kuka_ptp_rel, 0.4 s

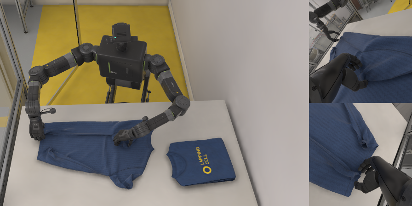R joints 88 49 -65 74 77 -92 6, 573 -351 838, -44 -12 -89, 86 24 -45, 36, tips 15 21 124, 21 73 125, 4 73 125, -13 73 122, -28 74 109. L joints 90 38 -75 81 111 -77 -63, 544 125 835, 5 -1 -100, 20 98 0, 46, tips 15 -17 124, 21 -77 125, 4 -77 125, -13 -77 122, -27 -79 109. Torso joints 171. Base. Camera 1601 350 2465, -65 -5 -76, -16 98 8

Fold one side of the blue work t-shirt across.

R: PTP_REL {A1 1.00, A2 0.12, A3 0.55, A4 0.42, A5 -0.04, A6 -0.87, A7 0.71}
R: GRIP(36.4)
L: PTP_REL {A1 1.69, A2 0.53, A3 1.27, A4 0.50, A5 0.37, A6 -0.60, A7 3.52}
L: GRIP(45.6)
